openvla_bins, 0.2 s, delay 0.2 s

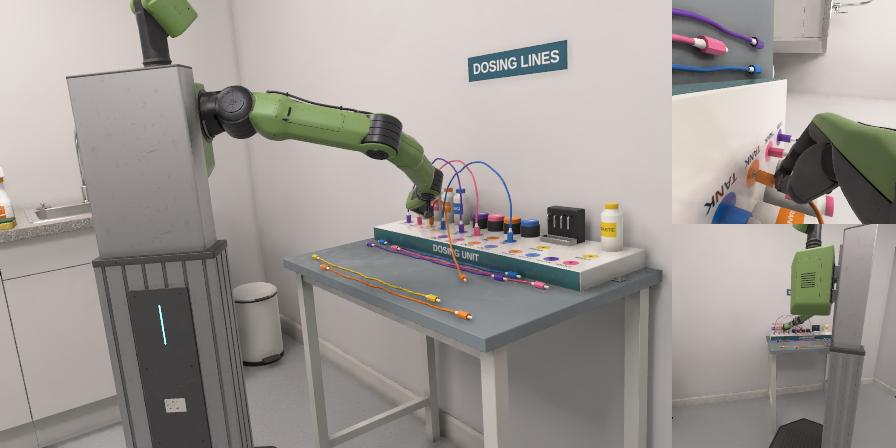R 290 -30 1737, 60 39 70, -74 -7 67, 0, tips 15 45 122, 18 52 126, 6 44 66, -10 42 59. Base. Camera 1220, -9 -98 -19

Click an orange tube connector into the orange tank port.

129 124 132 129 126 128 0 128 128 128 128 129 128 128 128 128 128 128 128 128 128 128
